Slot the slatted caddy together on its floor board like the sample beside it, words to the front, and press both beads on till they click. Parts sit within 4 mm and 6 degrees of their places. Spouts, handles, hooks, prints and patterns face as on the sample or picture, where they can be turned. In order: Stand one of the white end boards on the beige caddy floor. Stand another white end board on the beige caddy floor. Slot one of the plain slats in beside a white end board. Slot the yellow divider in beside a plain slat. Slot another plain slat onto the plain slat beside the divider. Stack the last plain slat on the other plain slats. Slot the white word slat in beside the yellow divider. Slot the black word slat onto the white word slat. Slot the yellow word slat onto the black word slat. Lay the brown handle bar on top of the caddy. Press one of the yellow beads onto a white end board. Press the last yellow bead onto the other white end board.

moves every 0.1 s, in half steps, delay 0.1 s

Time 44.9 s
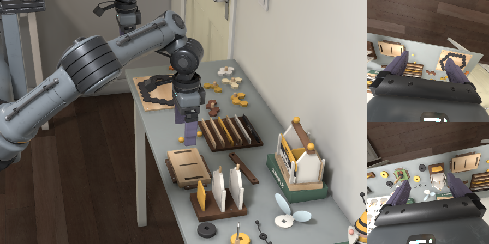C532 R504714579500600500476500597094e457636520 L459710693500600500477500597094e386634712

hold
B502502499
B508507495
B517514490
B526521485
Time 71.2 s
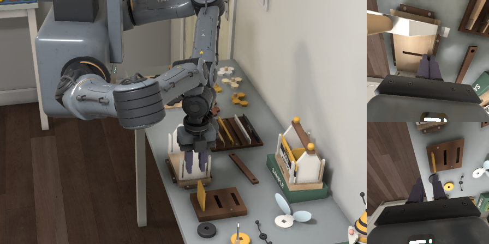C532 R512750588500600500597500524026e479660525 L518781644500600500597500523006e523675708

L500500500
hold
hold
hold
L500500500500500500516
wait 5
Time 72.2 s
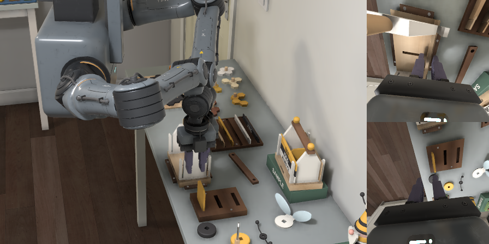C532 R512750588500600500597500524026e479660525 L518781644500600500597500523022e523675708

R502502501 L500494500
R505506506 L500480500
R510512510 L504462505500498500500
R512514514 L511440518
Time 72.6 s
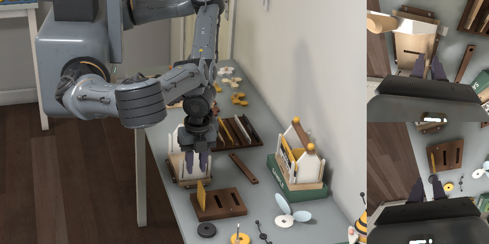C532 R513751589500600500597500524026e481660526 L518776644500600500597500524022e522672710

R514514515 L525436537
R515516516 L538460559e489468564
R514520515 L547490581e490484576
R510526510 L547508596e489496584
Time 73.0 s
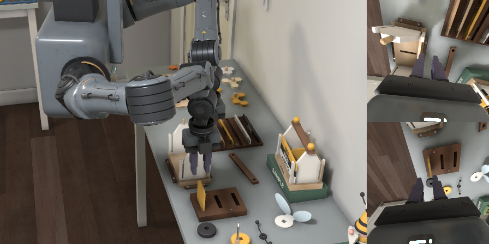C532 R516755592500600500597500524026e486660530 L526767657500600500597500524022e520666723

R505532506 L542514607e484502591
R502538504 L530518613e477506596
R503540502 L517520613500502500500e471508594
R502544501 L506528608e469512587
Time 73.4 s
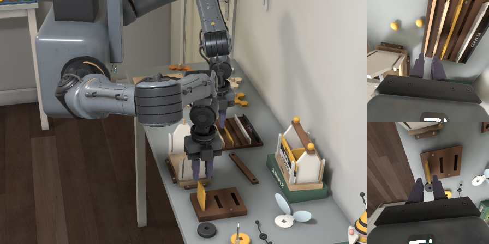C532 R517762593500600500597500524026e489663531 L533771678500600500597500524022e517666739

R502544501 L498538592
R500536500 L497556563
R498526499 L498562536
R500518497 L500550513
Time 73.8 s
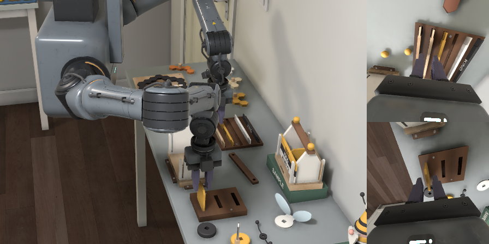C532 R517771594500600500597500524026e493668532 L533782696500600500597500523022e512673755

R501512498 L500530503
L502512501
hold
L500500500
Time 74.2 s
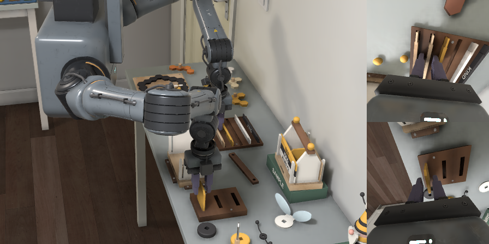C532 R517772593500600500597500524026e494669532 L533786696500600500597500523022e513676755

hold
R500500500499500502474
hold
hold
hold
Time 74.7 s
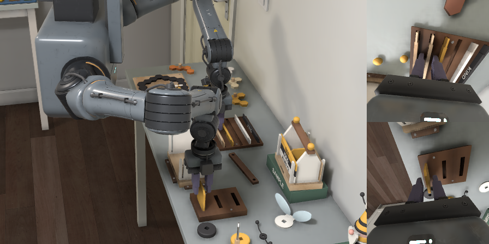C532 R517772593500600500597500524026e494669533 L533786696500600500597500523022e513676755

hold
hold
hold
hold
R500494500
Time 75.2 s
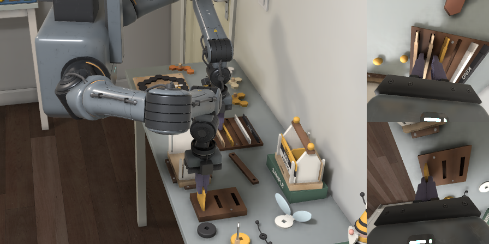C532 R517772593500600500597500524004e494669533 L533786696500600500597500523022e513676755

R500480500
R500466500
R500454500
R500440500e478464496
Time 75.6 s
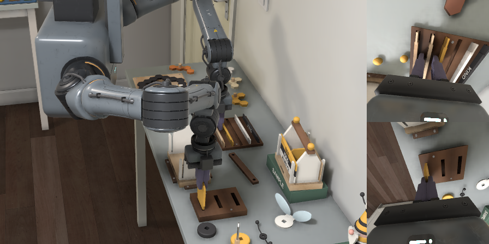C532 R517766593500600500597500524004e492666532 L533786696500600500597500523022e513676755

R502416501e469454494
R499398504500504500500e464450498
R497390510500510500500e465448503
R496396522500520500500e470434520
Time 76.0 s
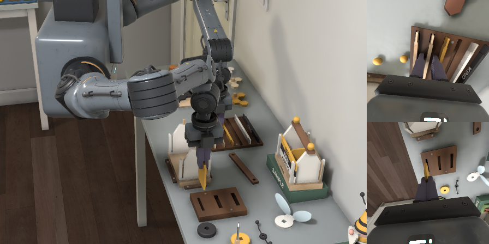C532 R517744595501600500598499520004e484655531 L533786696500600500597500523022e513676755

R494418541499538502500e486434535
R491446558499554502500e507452543
R486476572500566500500e527472548
R485494579500572500500e538482552
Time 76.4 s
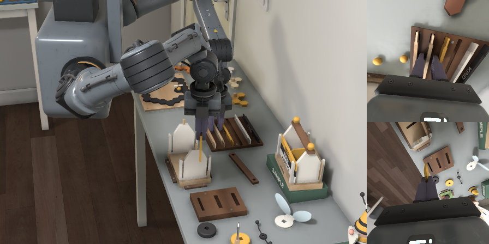C532 R515732606500600499598500483004e485644540 L533786696500600500597500523022e513676755

R485502582502576501500e541486559
R487502580503576500500
R485500579501576498500
R485502579500576500500
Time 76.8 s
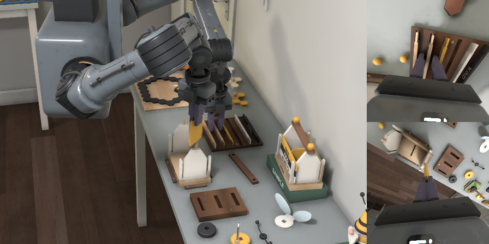C532 R512732624500600500573500432004e494642554 L533786696500600500597500523022e513676755

R486506578500574500500
R488522569500566500500e536506565
R490550553501552498500e539520555
R493570535503536500500e541536546
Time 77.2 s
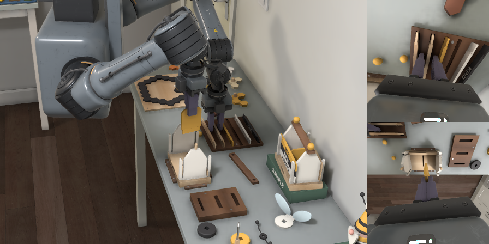C532 R509738639500600499533499406004e503644568 L533786696500600500597500523022e513676755

R497578520502520501500e540542533
R498580509500510500500e535544527
R499576504e530542520
R499566502
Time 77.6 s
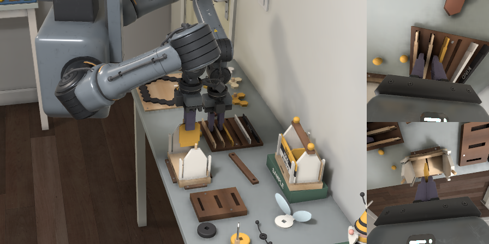C532 R508755642500600500524500403004e511653575 L533786696500600500597500523022e513676755

R501548498
R501530498
R500512500
hold
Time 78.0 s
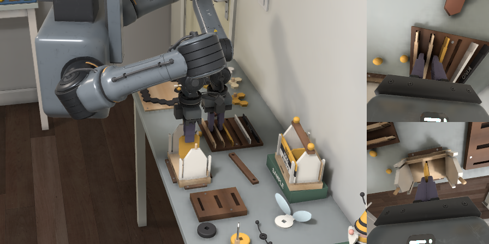C532 R509762642500600500524500403004e513658577 L533786696500600500597500523022e513676755

R500500500
hold
R500506500
R501518498
R501530498
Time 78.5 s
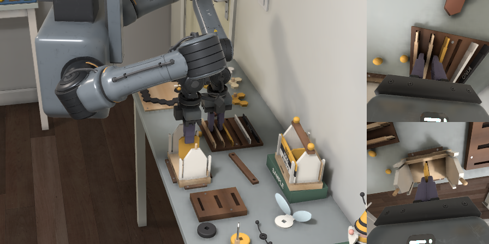C532 R509763642500600500524500403004e514658577 L533786696500600500597500523022e513676755

R502532501
R500530500
R500526500
R500524500
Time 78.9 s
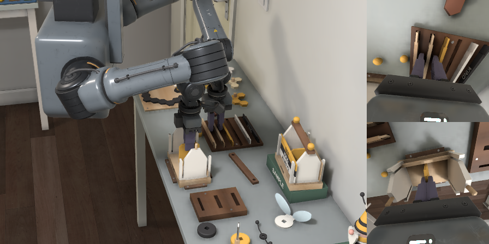C532 R509771642500600500524500403004e516664579 L533786696500600500597500523022e513676755

R500522500
R500516500
R500514500
hold
hold
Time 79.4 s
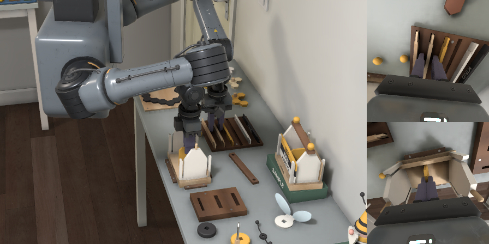C532 R509772642500600500524500403004e517665579 L533786696500600500597500523022e513676755

R500508500
R500502500500500500522 L500498500500500500478
R500500500 L500498500
hold
hold
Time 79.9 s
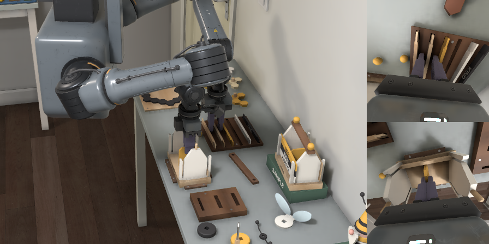C532 R509772642500600500524500403004e517665579 L533786696500600500597500523022e513676755

hold
hold
hold
hold
R500498500500500500512e498492499 L500498500
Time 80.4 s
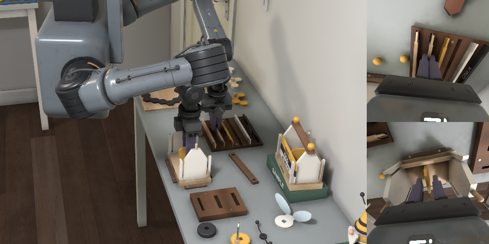C532 R509772642500600500524500403026e517665579 L533786696500600500597500523006e513676755

R501482498500502500500e492482497 L500488500
R506460499500504500500e488472486 L500474500
R522434494500514500500e479460474 L500456497
R540420487500528500500e474456465 L496444492
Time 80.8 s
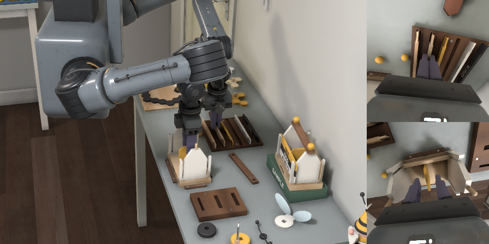C532 R510766642500600500521500402038e514659576 L533782696500600500597500524006e511673756

R565438477500544500500e478472463 L491438476
R585464471500558500500 L485440456
R590480461499566502500 L480450434e512464451
R588488454500568500500 L473460417
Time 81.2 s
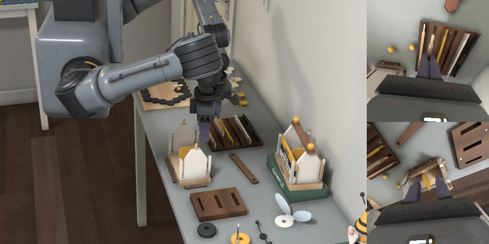C532 R525754636500600500485500401038e511656568 L530769689500600500597500524006e511665750

R583490447498566499500 L467468405
R579490442498566499500 L465474401
R576488437500568500500 L465478403500498500500e520484415
R572490432500566500500 L469480409e513484417
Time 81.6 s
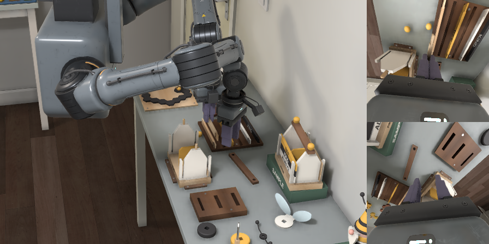C532 R543752624499600500438500422038e510659562 L523762669500600500597500524006e516661733

R564492436498558499500 L473484419
R552492444498550499500 L478488436
R535492461500536497500 L484498458
R522496474501522498500e496498492 L492508474
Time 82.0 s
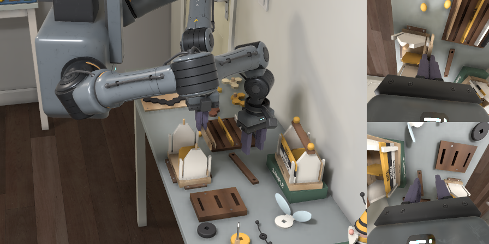C532 R556750611499600500411499454038e509661558 L518759652500600500597500524006e518660719

R511500488500510500500 L496508489
L500502497
hold
hold
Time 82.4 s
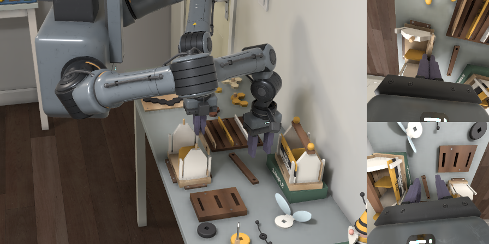C532 R558750609500600500408500461038e509661558 L517760650500600500597500524006e518661718

L500512500
L500522500
L498528499
L501526498
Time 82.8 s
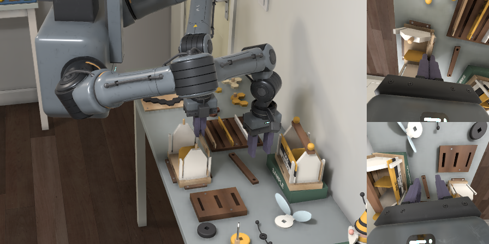C532 R558750609500600500408500460038e509661558 L517763650500600500597500524006e519663717

L502526501
L500528500
L500532500
L500534500e504516491
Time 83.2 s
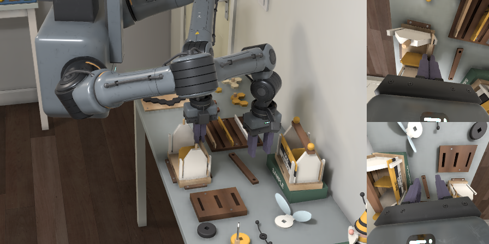C532 R558750609500600500408500460038e509661558 L517769650500600500597500524006e521667716

L500532500
L500524500
L500514500
hold
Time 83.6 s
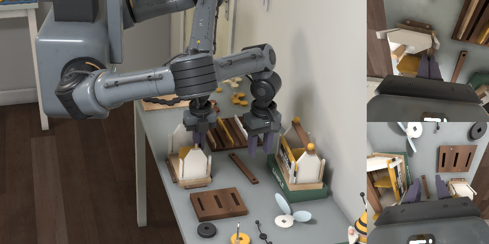C532 R558750609500600500408500460038e508661558 L517775650500600500597500524006e522670714

hold
L500500500
hold
hold
hold
L500500500500500500516
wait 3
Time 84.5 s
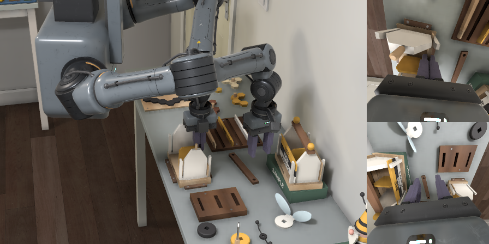C532 R558750609500600500408500460038e508661558 L517775650500600500597500524010e522670715

hold
hold
hold
L500490500
L500474500
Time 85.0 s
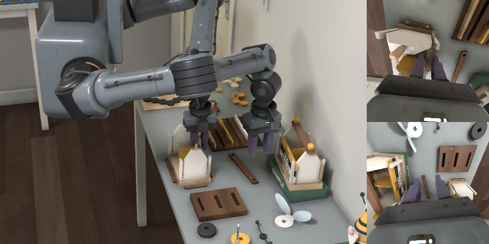C532 R558750609500600500408500460038e508661558 L517775650500600500597500524022e521669715

L500446503
L502420507
L504414515e477444530
L504426528e475450539
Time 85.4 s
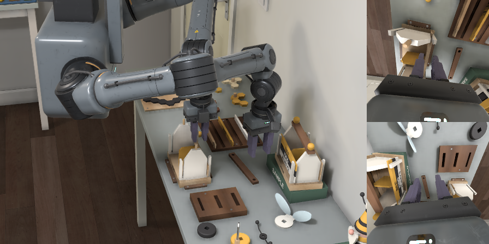C532 R558750609500600500408500460038e508661558 L517761651500600500597500524022e518660720

L506462545
L511500561
L516530578
L518546592
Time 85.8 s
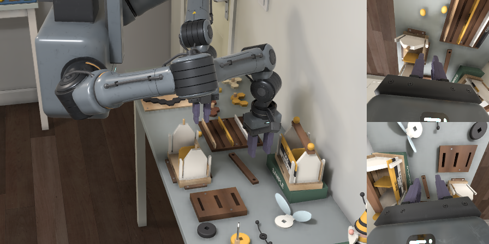C532 R558750609500600500408500460038e508661558 L519756662500600500597500524022e515659733

L518554599e487528580
L518554599e481526581
L517558591e482534569
L515566582e484540561
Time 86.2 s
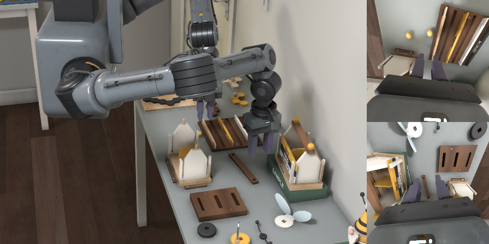C532 R558750609500600500408500460038e508661558 L523767683500600500597500524022e512666750

L511570558e494542538
L505570534
L503556512500502500500
L502538504
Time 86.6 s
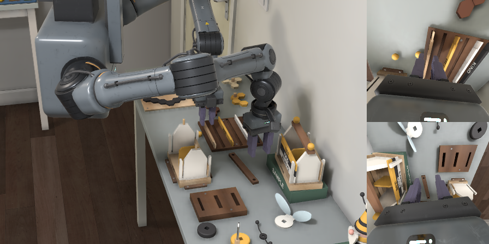C532 R558750609500600500408500460038e508661558 L525783694500600500597500524022e512675755

L500520500
hold
hold
hold
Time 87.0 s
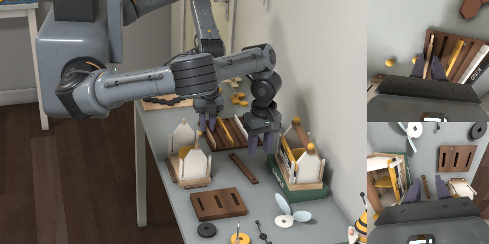C532 R558750609500600500408500460038e508661558 L525786695500600500597500523022e512676755

L498504499500500500478
hold
hold
hold
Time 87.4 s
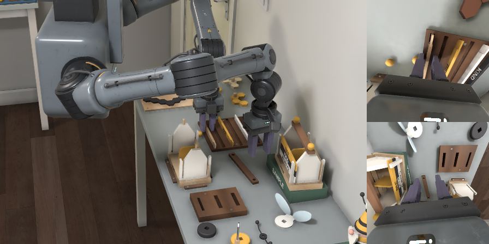C532 R558750609500600500408500460038e508661558 L526786694500600499597500523022e512676755

hold
L500500500
hold
hold
